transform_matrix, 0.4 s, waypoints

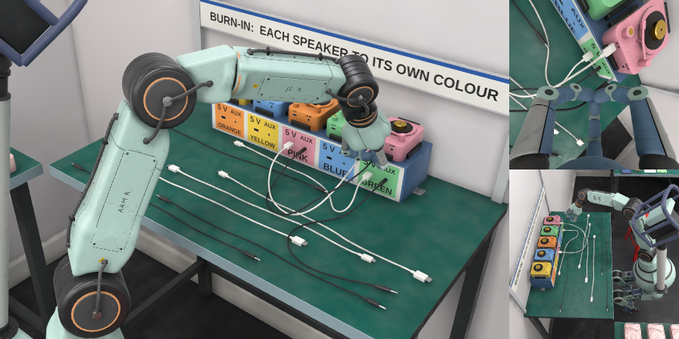R 558 -234 135, 49 -1 -87, 41 -88 23, 0, tips 0 -9 132, 5 3 131, -8 5 133. Base. Camera -481 -704 828, 67 50 -54, 60 -80 1
matrix: 0.772 0.405 0.490 0.558 0.468 -0.884 -0.006 -0.234 0.431 0.234 -0.872 0.135; gripper: 0.000; thumb: 0.000 -0.009 0.132; index: 0.005 0.003 0.131; middle: -0.008 0.005 0.133
base: 0.000 0.000 0.000

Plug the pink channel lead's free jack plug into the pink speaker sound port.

matrix: 0.774 0.395 0.495 0.582 0.462 -0.887 -0.014 -0.236 0.433 0.239 -0.869 0.122; thumb: 0.000 -0.005 0.129; index: 0.002 0.001 0.128; middle: -0.002 0.001 0.128
